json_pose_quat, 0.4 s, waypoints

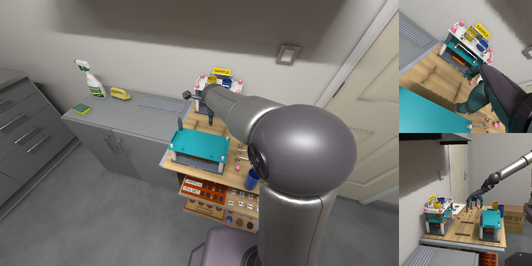R 553 270 1024, 6 1 -100, 100 1 6, 73, tips 15 3 124, 24 91 125, 7 90 125, -10 40 66, -22 39 59. Base. Camera 17 177 1517, 64 19 -75, 28 -96 0
{"arm": {"position": [0.553, 0.270, 1.024], "rotation": [0.019, 0.705, 0.709, 0.023], "gripper": 0.073, "thumb": [0.015, 0.003, 0.124], "index": [0.024, 0.091, 0.125], "middle": [0.007, 0.090, 0.125], "ring": [-0.010, 0.040, 0.066], "little": [-0.022, 0.039, 0.059]}, "base": [0.000, 0.000, 0.000]}

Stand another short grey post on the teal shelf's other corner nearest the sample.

{"arm": {"position": [0.620, 0.115, 0.987], "rotation": [0.016, 0.707, 0.707, 0.017], "thumb": [0.015, 0.002, 0.124], "little": [-0.021, 0.039, 0.059]}}
